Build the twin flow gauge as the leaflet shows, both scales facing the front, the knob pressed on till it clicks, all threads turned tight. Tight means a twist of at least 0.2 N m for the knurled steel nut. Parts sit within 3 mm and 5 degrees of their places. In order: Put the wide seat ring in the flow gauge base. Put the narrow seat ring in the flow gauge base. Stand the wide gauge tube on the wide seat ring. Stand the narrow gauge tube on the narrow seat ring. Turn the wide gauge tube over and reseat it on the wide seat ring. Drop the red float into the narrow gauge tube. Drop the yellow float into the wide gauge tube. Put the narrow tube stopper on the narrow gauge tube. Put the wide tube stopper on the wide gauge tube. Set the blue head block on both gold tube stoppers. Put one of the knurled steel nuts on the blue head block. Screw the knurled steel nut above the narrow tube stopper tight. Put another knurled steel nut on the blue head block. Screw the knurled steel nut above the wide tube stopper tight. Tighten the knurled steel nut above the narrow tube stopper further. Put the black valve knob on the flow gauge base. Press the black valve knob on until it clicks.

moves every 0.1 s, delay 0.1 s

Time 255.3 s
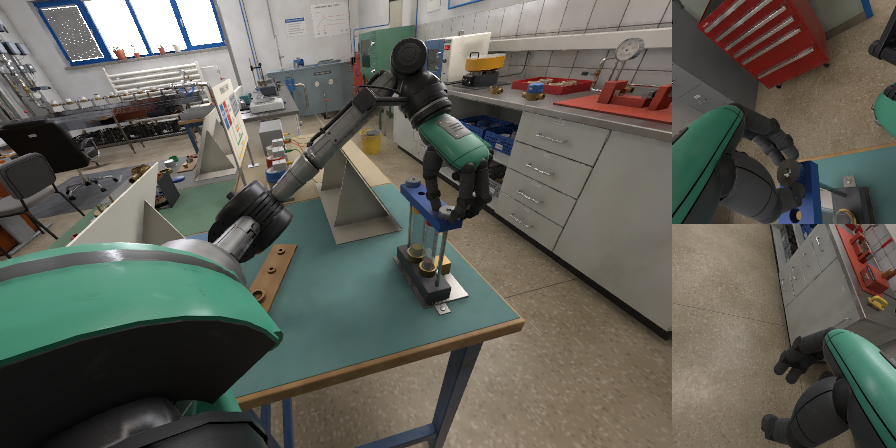C534 R635525244500600500532500595041t515519624i524575625m506574625r490540566l479539559e604531162 L538556334502600497445503583027t516476624i525436625m507432625r490457556l478459551e460552336 E549529

Lt499503500i498492500m500496500r500501504l500501504
Lr501503504l500501503
L500499500500499500500t500499500i499501500r501502504l501502503
L502498500500495500500l501502503
L503498500500490500500r500500502
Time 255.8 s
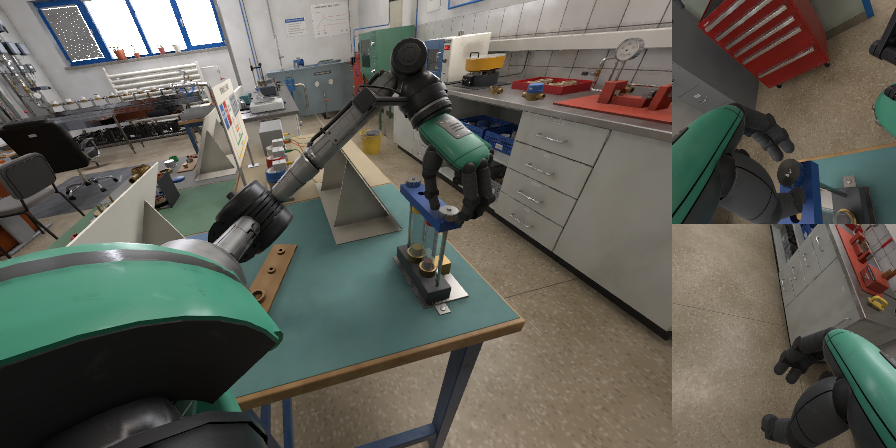C534 R635525244500600500532500595041t515519624i524575625m506574625r490540566l479539559e604531162 L538556334502600498442503582035t515478624i524428625m507428625r491461563l479462557e460552336 E549529

L501498500500485500500r500500502l500500502
L499499500500482500500
L499499500500482500500r500499501l500499501
L499500499500481500500r499499501l500499501
L499500499500481500500
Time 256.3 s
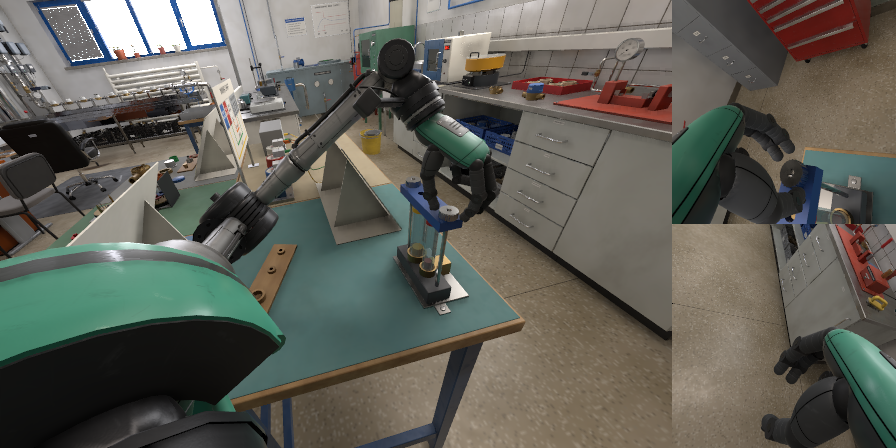C534 R635525244500600500532500595041t515519624i524575625m506574625r490540566l479539559e604531162 L539556334502600498420503560035t515478624i524428625m507428625r490460565l478461559e452552336 E549529

L499499500500481499500
L500499500500481499500
L500500499500481500500
L499500499500481500500
L499500500500481500500
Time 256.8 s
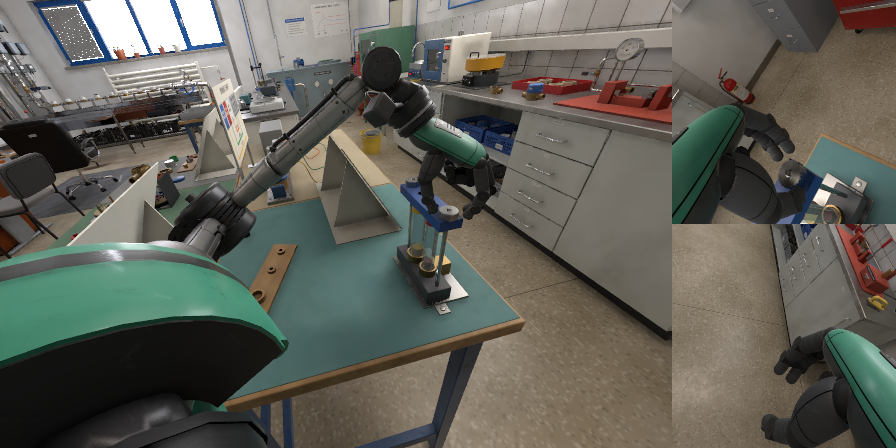C534 R635525244500600500532500595041t515519624i524575625m506574625r490540566l479539559e604531162 L539556333503600499404503527035t515478624i524428625m507428625r490460566l478461560e443550334 E549529

L499500500500481500500
L500500499500482500500
L500499499500482500500
L500499500500483500500
L499500500500485500500
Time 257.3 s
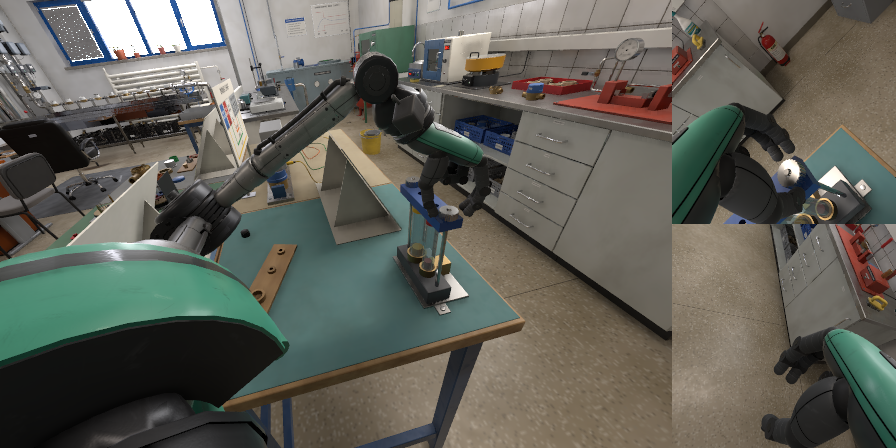C534 R635525244500600500532500595041t515519624i524575625m506574625r490540566l479539559e604531162 L538555333503600500400503493035t515478624i524428625m507428625r490460566l478461560e439548334 E549529

L499500499500488500500
L500500499500491500500
L500499500500494500500
L500499500
hold
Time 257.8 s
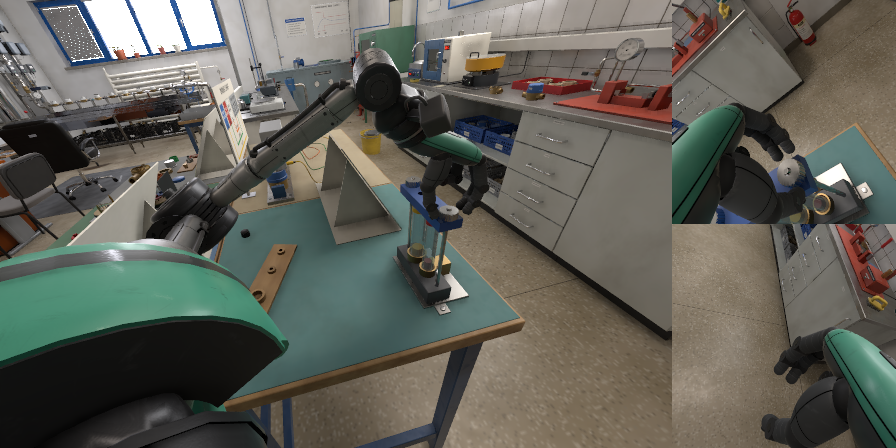C534 R635525244500600500532500595041t515519624i524575625m506574625r490540566l479539559e604531162 L538555333503600501402503479035t515478624i524428625m507428625r490460566l478461560e438547334 E549529

hold
Lt500496500i500504500m500505500
Lt500491500i500509500m500511500
Lt500489501i500511501m500512500
Lt500490500i500511500m500508500
Lt500497499i499500499m499504498
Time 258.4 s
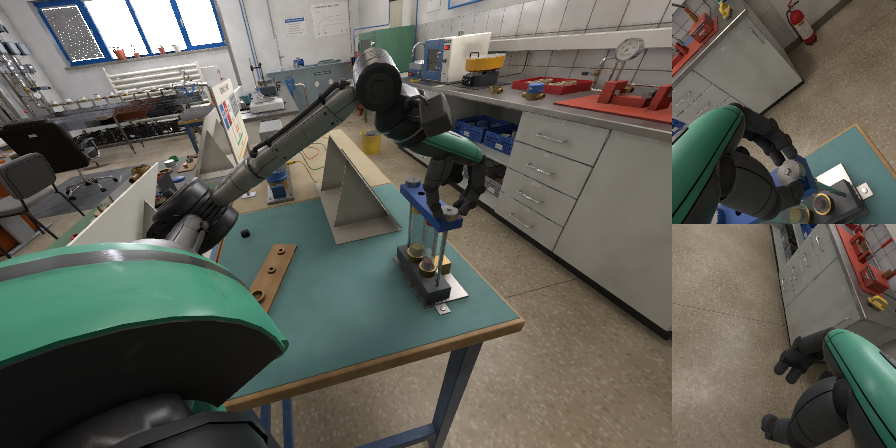C534 R635525244500600500532500595041t515519624i524575625m506574625r490540566l479539559e604531162 L538555333503600501402503479021t515472625i524438626m507435627r490460566l478461560e438547334 E549529

Lt502484494i498504497m499510495r500500498l501500498
L499501500t503471488i497510495m499516492r500500497
Lt503474490m500514493l501499497
L499500500500502500500t502479492i499509497m500513494r500500497
L500501501500507500500r500500497l501500498
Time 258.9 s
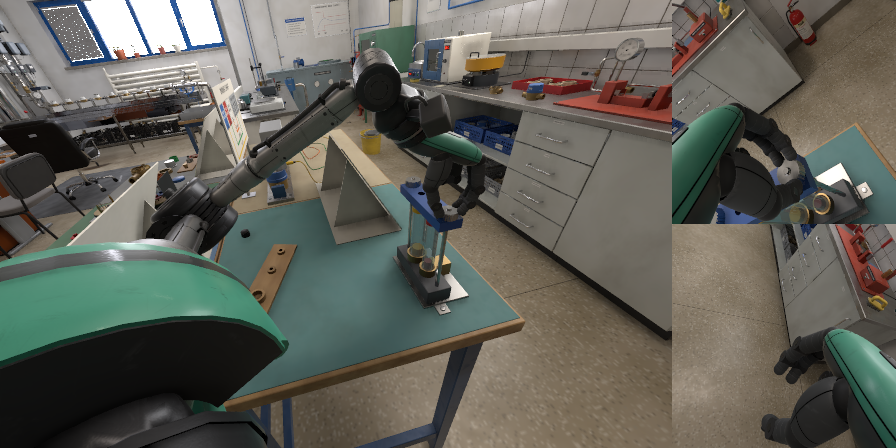C534 R635525244500600500532500595041t515519624i524575625m506574625r490540566l479539559e604531162 L538556333503600501402503480019t515470624i523437625m507435626r490460563l479460557e438547334 E549529

L500501502500511499500l500500498
L499501502500512499500r500500497l500500498
L499500501501513500500t500475491i498510497m499514494l500500498e500499500
L500500501500513500500t499473489i498512496m499516493r500499497l500499498
L500500500500513500500t499470487i498514495m499517492l500499498
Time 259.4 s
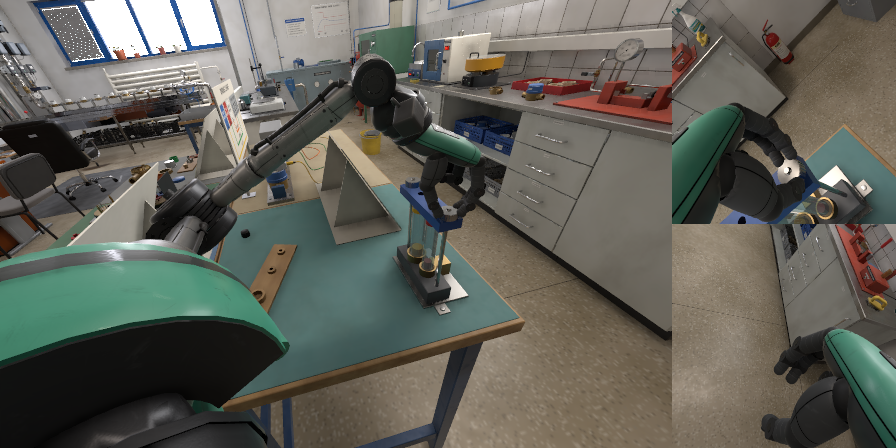C534 R635525244500600500532500595041t515519624i524575625m506574625r490540566l479539559e604532162 L538556334504600500400504502018t519470623i523437625m506436625r490460559l478460553e438547334 E549529

L500500500500513500500t498470487r500499498l500499498
L500500499500511500500t497471488r500499498l500499498
Lt495471488m499516493
hold
Lt494471488r500498499
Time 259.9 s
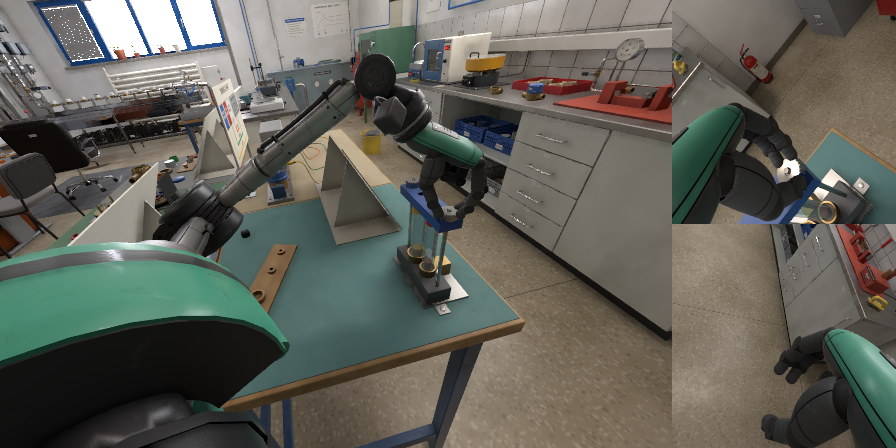C534 R635525244500600500532500595041t515519624i524575625m506574625r490540566l479539559e604532162 L538556333504600500401504516017t520469623i524438624m505437625r490458556l478458551e440549334 E549529

hold
hold
Lt493472488
L501501500
hold
Lt492471488i498512496
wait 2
L501501502500506500500t492471487i498511496
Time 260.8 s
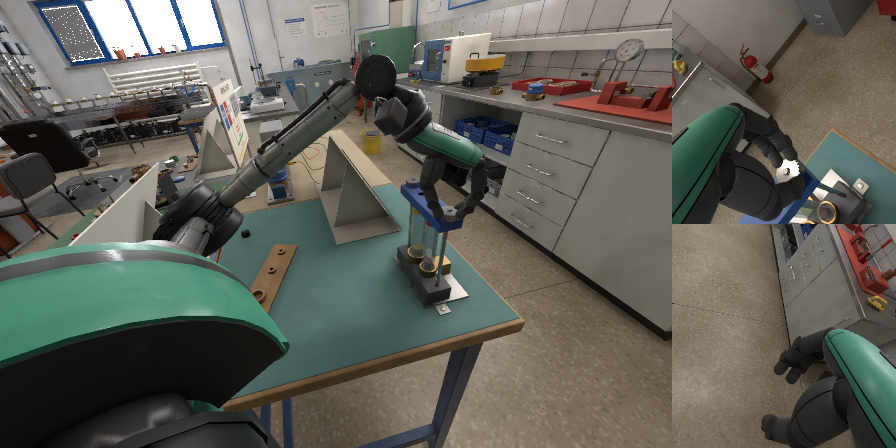C534 R635525244500600500532500595041t515519624i524575625m506574625r490540566l479539559e605532162 L538556333504600500401504516017t518469623i524439624m505436625r490457556l478458551e440549334 E549529

L502501503500511500500
L502501503500513500500
L502501503500514500500
L502501502500514500500t491471487
L502501501501513500500
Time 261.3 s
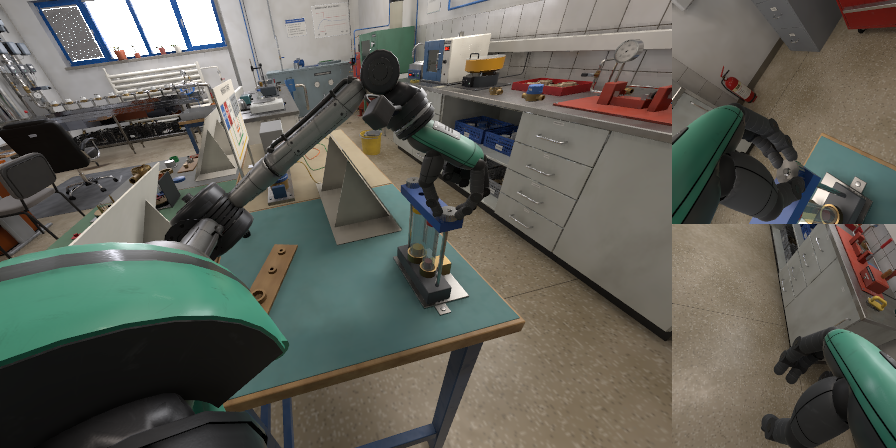C534 R635525244500600500532500595041t515519624i524575625m506574625r490540566l479539559e605532162 L538556334503600499407503537017t518469623i524439624m505437625r490457556l478458551e445551335 E549529

L502501501501508500500
Lt490470486
hold
hold
L503501503500506500500
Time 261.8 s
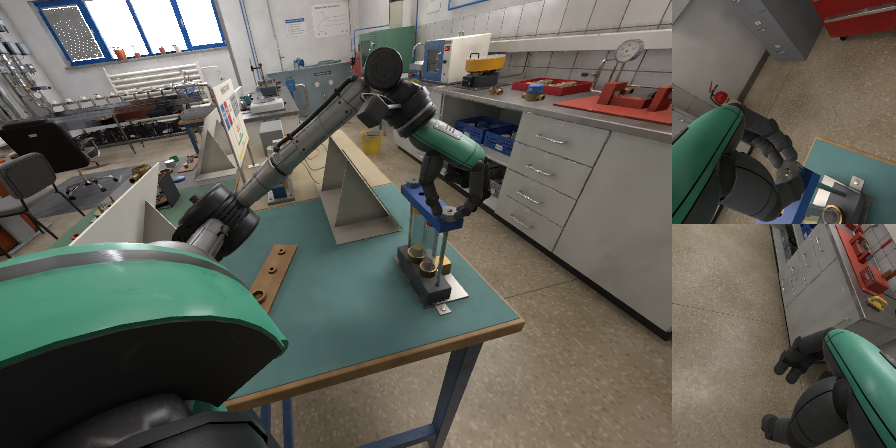C534 R635525244500600500532500595041t515519624i524575625m506574625r490540566l479539559e605532162 L538556334503600499410503543017t517470623i524439624m505437625r490457556l478458551e447551335 E549529

L504501504500511500500t490470487
L504501504500513499500
L504501504500514499500
L505501503500514500500
L505501503500513500500
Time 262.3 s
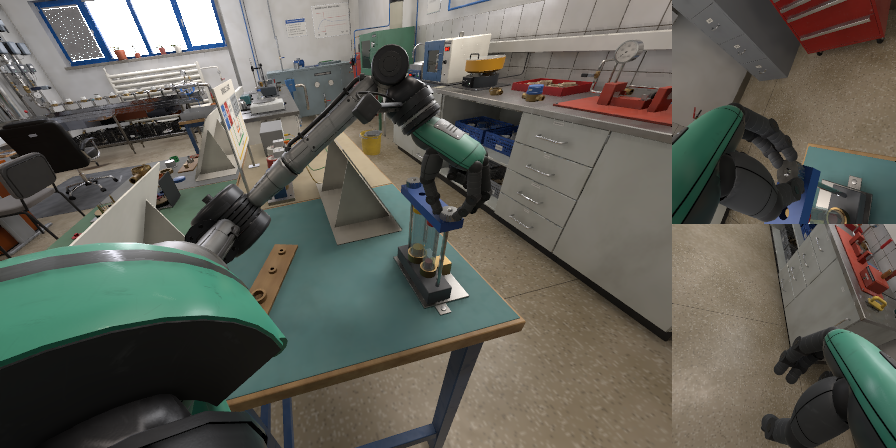C534 R635525244500600500532500595041t515519624i524575625m506574625r490540566l479539559e605532162 L539556334503600498422503562017t518470624i524439624m505437625r490457556l478458551e453552336 E549529

L504501502500513500500
L504501501500512500500
L504501501500508499500
L504501501500504499500
hold
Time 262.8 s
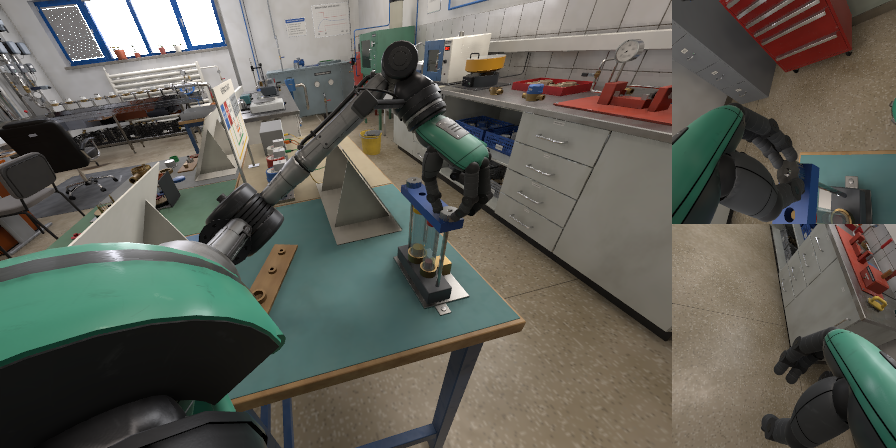C534 R635525244500600500532500595041t515519624i524575625m506574625r490540566l479539559e605532162 L539556334502600498432503573017t517470624i524439624m505437625r490457556l478458551e457553336 E549529

hold
L502500501500500500500t490469486i499510497
hold
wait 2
Lt491474489i498507497m501514494
Lt495489497i499503499m501506498
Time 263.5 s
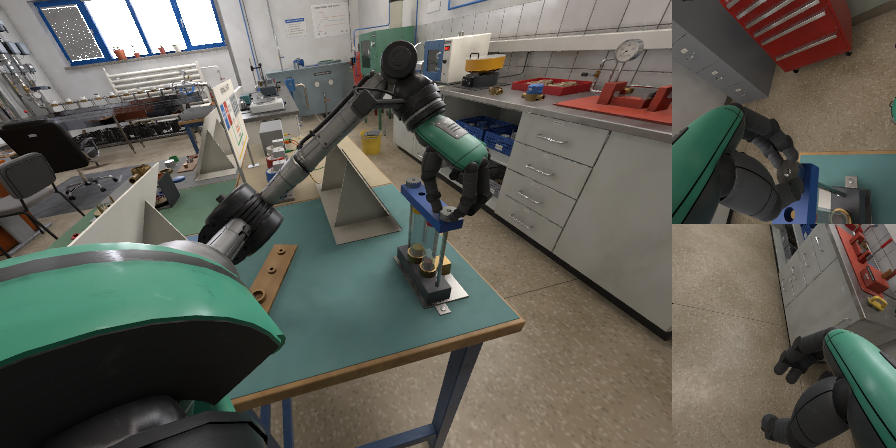C534 R635525244500600500532500595041t515519624i524575625m506574625r490540566l479539559e605532162 L538556334502600498432503573017t517470624i524439624m506436625r490457556l478458551e456552336 E549529

Lt500501500i500499500m499500500
L502501500m499499500
Lt499501500i500498500m499498500
Lt498501500i500498500m500497500
Lt498503500i500495500m500495500
Lt497507500i500492501m501493500r500501502l500501501
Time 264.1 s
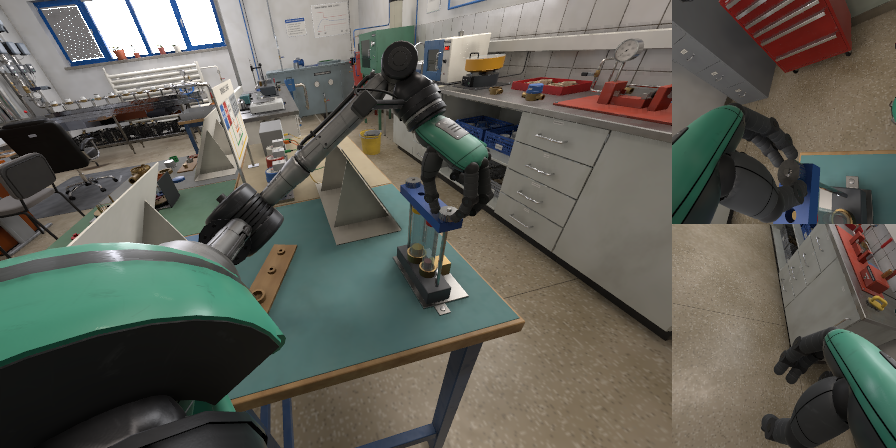C534 R635525244500600500532500595041t515519624i524575625m506574625r490540566l479539559e604532162 L538556334502600498432503573024t519474624i525436624m505434625r490457556l478458551e456553336 E549529

Lt496507500r500502506l501502505
Lt498504500i499495501r500502504l501501504
Lt499501500r500502507l501502504
Lt500499500l501502503
L500499500i500499500r500501505
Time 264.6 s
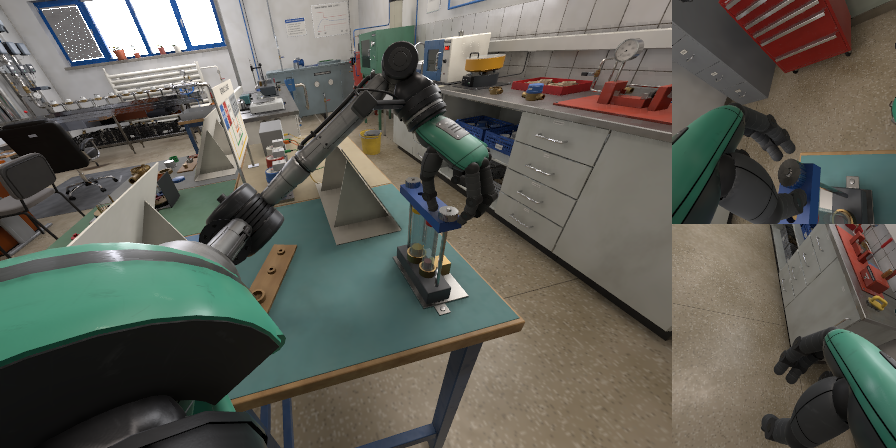C534 R635525244500600500532500595041t515519624i524575625m506574625r490540566l479539559e604531162 L538556334502600498432503574037t515480624i524428626m506427625r490460562l479461556e456553336 E549529

L501490500l500500502
L502479500
L501473499500495500500
L500472497500489500500l500499501
L499478497500485500500
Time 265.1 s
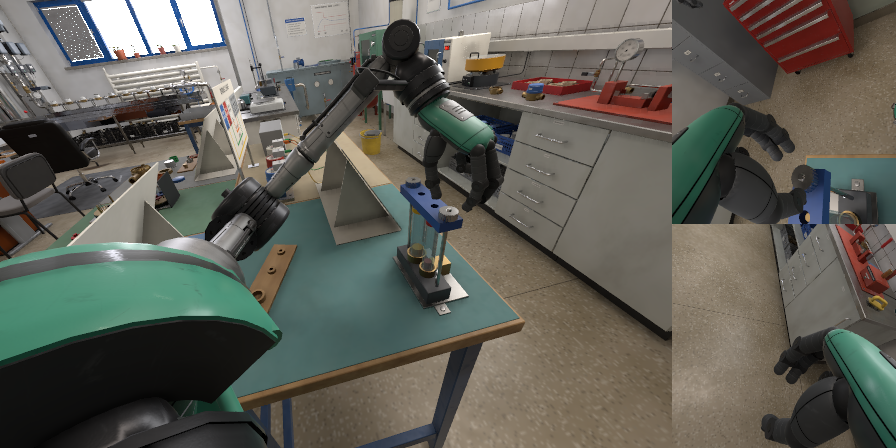C534 R635525244500600500532500595041t515519624i524575625m506574625r490540566l479539559e604531162 L539547333503600498429503570037t515479624i524427626m506427625r490460566l479461558e459549337 E549529

L499484497500483500500
L499488497500482501500
L499489497500481501500
L500489497500481500500
L500488496500482500500
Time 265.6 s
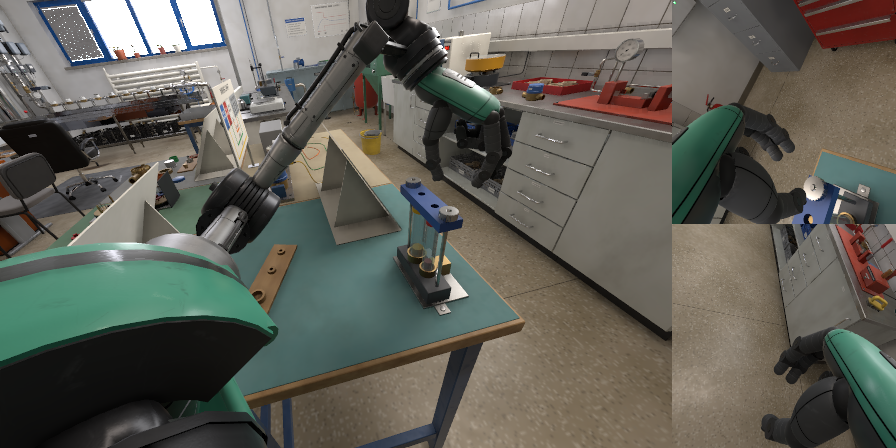C534 R635525244500600500532500595041t515519624i524575625m506574625r490540566l479539559e604532162 L539540332502600499410502543037t515479624i524427626m506427625r490460566l479461559e455546337 E549529

L499489496500482500500
L499489497499482500500
L499489497499482500500
L500489496500482501500
L500488496500481501500
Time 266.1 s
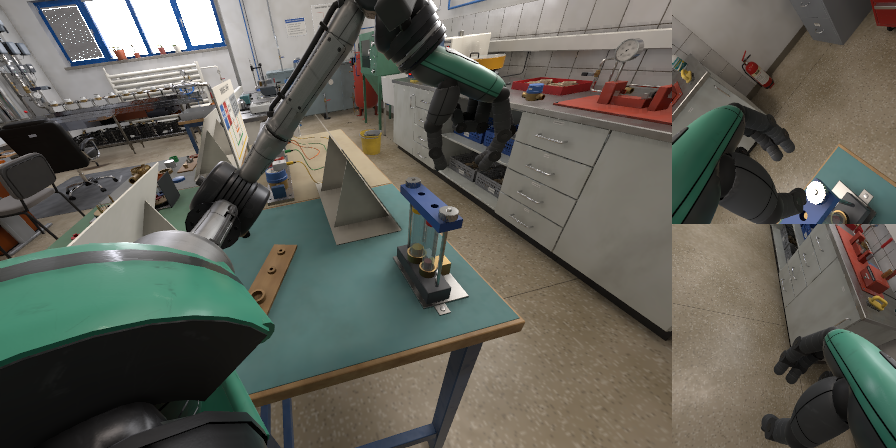C534 R635525244500600500532500595041t515519624i524575625m506574625r490540566l479539559e604532162 L539534330502600499401503510037t515479624i524427626m506427625r490460566l479461559e453542337 E549529

L500488497500482500500
L499489497500482500500
L499489497500482501500
L499489496500482501500
L500489496500482500500e506486500
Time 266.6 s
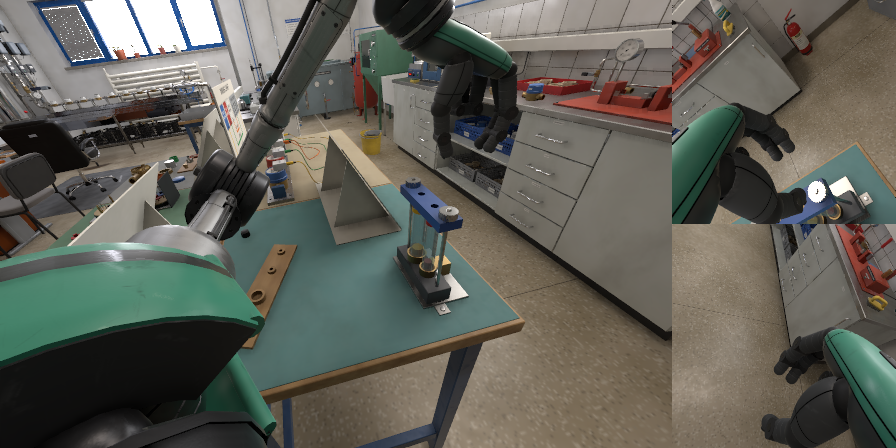C534 R635525244500600500532500595041t515519624i524575625m506574625r490540566l479539559e604531162 L539527329502600499403502475037t515479624i524427626m506427625r490460566l479461559e455537338 E549529

L500489496500482500500e505484500
L499488496500482501500e504482500
L499489497500482501500e505480499
L500488497500482500500e506479498
L500489496500481500500e505480498
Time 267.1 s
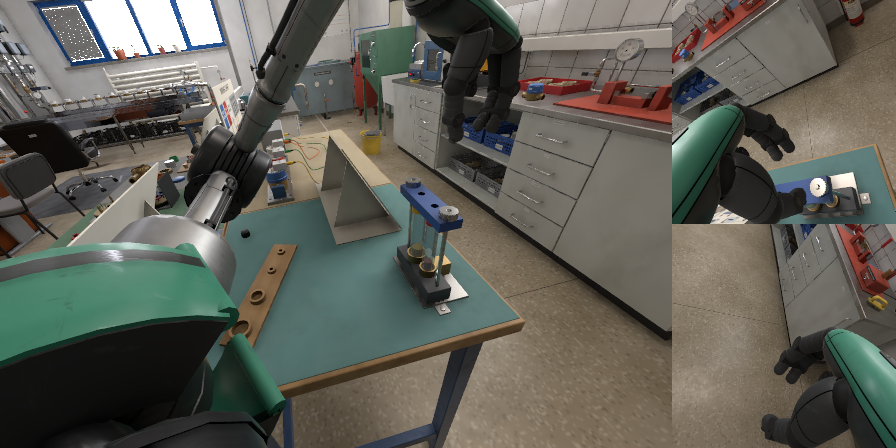C534 R635525244500600500532500595041t515519624i524575625m506574625r490540566l479539559e604531162 L538521327501600500417501444037t515479624i524427626m506427625r490460566l479461559e458528337 E549529

L500489496500481501500e507477497
Re500500500 L499488496500482501500e507477496
L499488497500482501500e508478495
L500489497500482501500e504474493
L501489496500483500500e500469490
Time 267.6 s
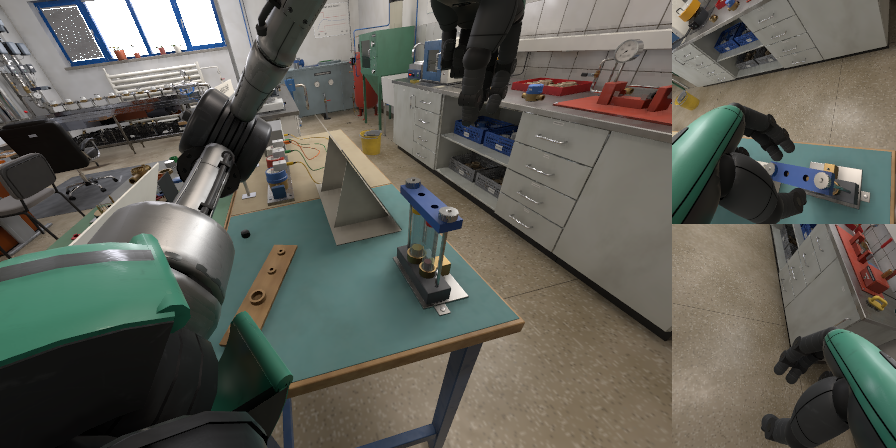C534 R635525244500600500532500595041t515519624i524575625m506574625r490540566l479539559e604532162 L538515325500600500441500419037t515479624i524427626m506427625r490460566l479461559e461515335 E549529

L500489496500484500500e495469489
L499491497500486500500e497473489
L499493498500489500500e498479490
L499495499500491500500e498483491
L500496499500495500500e499489494
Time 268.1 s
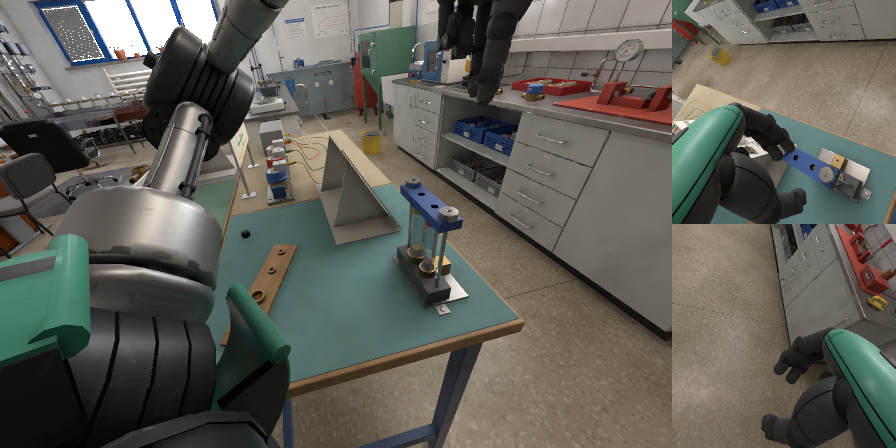C534 R635525244500600500532500595041t515519624i524575625m506574625r490540566l479539559e605532162 L538511324500600500464500407037t515479624i524427626m506427625r490460566l479461559e459502329 E549529

hold
L500500500500500500500
hold
hold
hold
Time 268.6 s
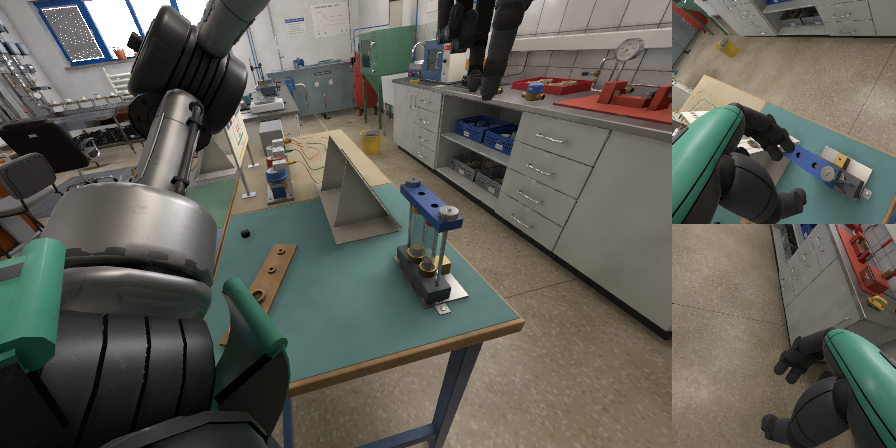C534 R635525244500600500532500595041t515519624i524575625m506574625r490540566l479539559e604532162 L538510324500600500467500406037t515479624i524427626m506427625r490460566l479461559e459500329 E549529

L499499500
hold
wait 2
B499501502
B496504511
B492509525
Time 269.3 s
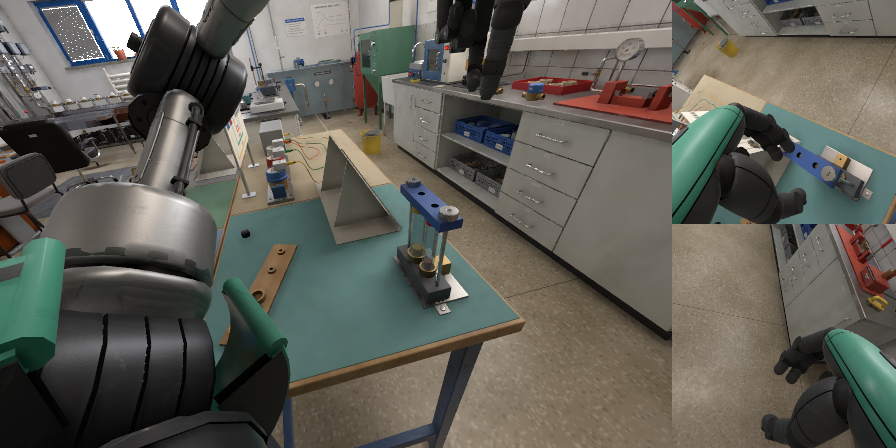C534 R635525244500600500532500595041t515519624i524575625m506574625r490540566l479539559e604532163 L538510324500600500467500406037t515479624i524427626m506427625r490460566l479461559e457500329 E549529

B487514539
B482519550
B478522560
B475524568
B473525573
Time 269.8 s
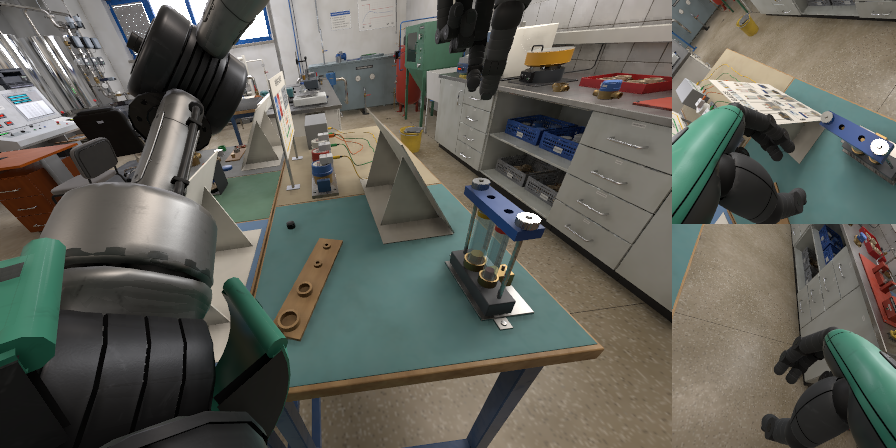C535 R635525244500600500532500595041t515519624i524575625m506574625r490540566l479539559e604531165 L538510324500600500467500406037t515479624i524427626m506427625r490460566l479461559e454500328 E549529

B473526574
B475525571
B477524566
B479521558
B483517547
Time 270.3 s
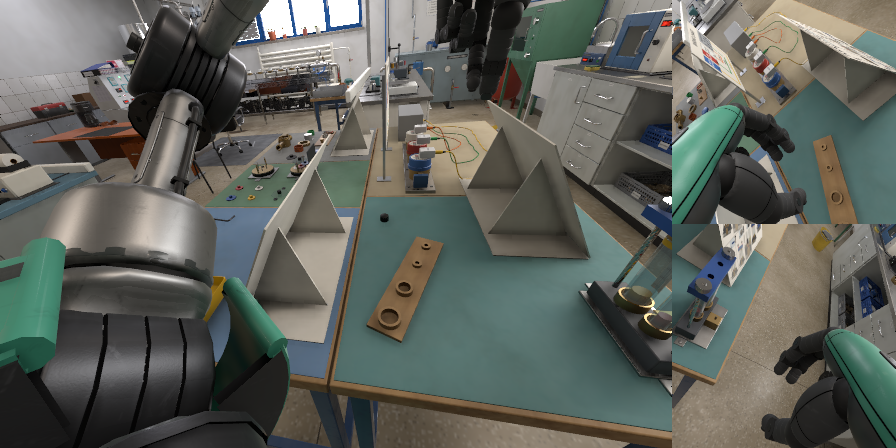C535 R635525244500600499532501595041t515519624i524575625m506574625r490540566l479539559e604531164 L538510324500600500467500406037t515479624i524427626m506427625r490460566l479461559e456501328 E549529

B488512534
B494507519
B498504509
B499506513
B497512525
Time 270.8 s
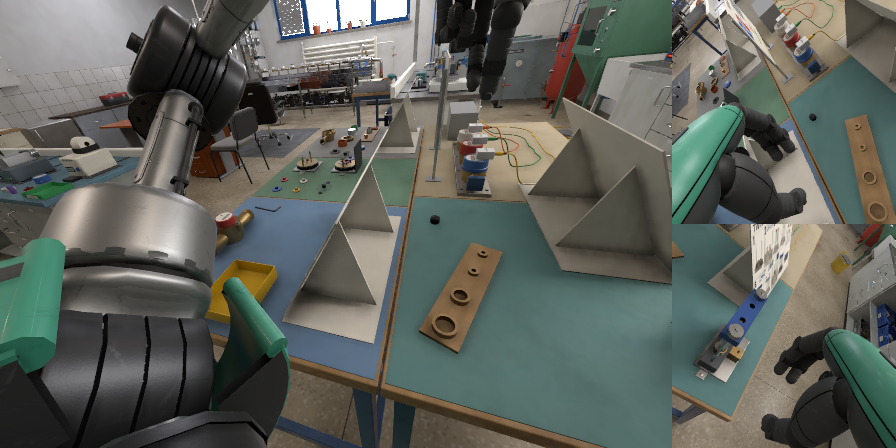C534 R635525244500600500532500595041t515519624i524575625m506574625r490540566l479539559e604532164 L538510324500600500467500406037t515479624i524427626m506427625r490460566l479461559e458501329 E549529

B495519539
B494525551
B493530561
B492533568
B491535572
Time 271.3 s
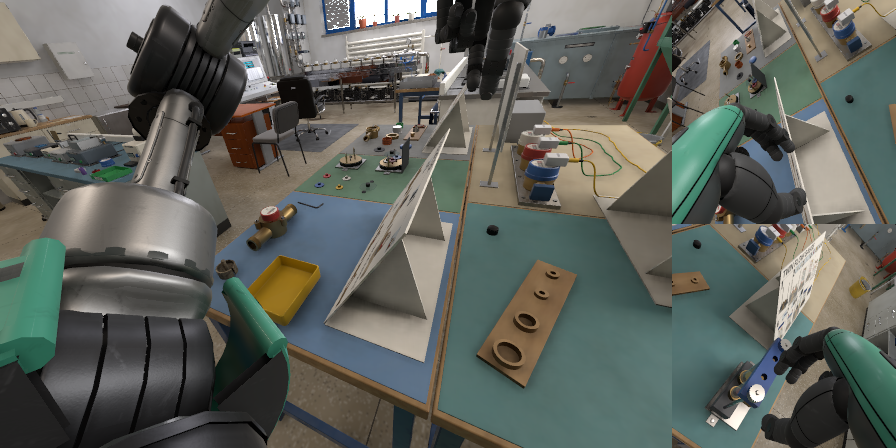C534 R635525244500600500532500595041t515519624i524575625m506574625r490540566l479539559e604532166 L538510324500600500467500406037t515479624i524427626m506427625r490460566l479461559e454500329 E549529

B491535574
B491534571
B492532566
B493528558
B494522547
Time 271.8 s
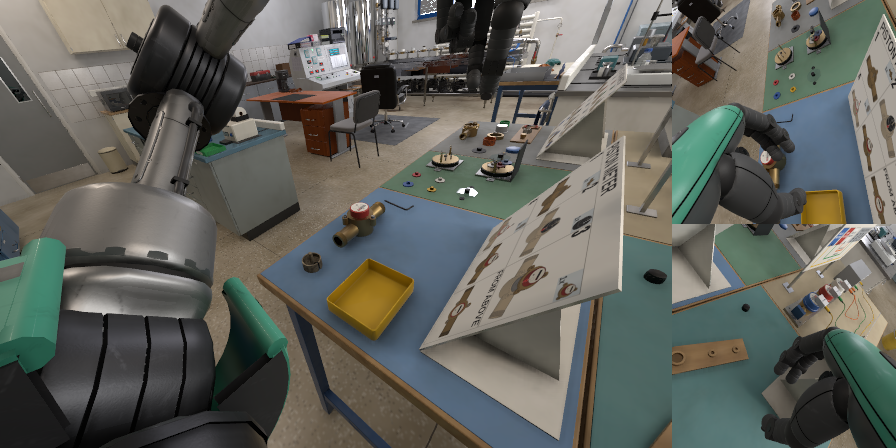C535 R635525244500600499532501595041t515519624i524575625m506574625r490540566l479539559e605531165 L538510324500600500467500406037t515479624i524427626m506427625r490460566l479461559e456500329 E549529

B496516533
B498510519
hold
hold
hold
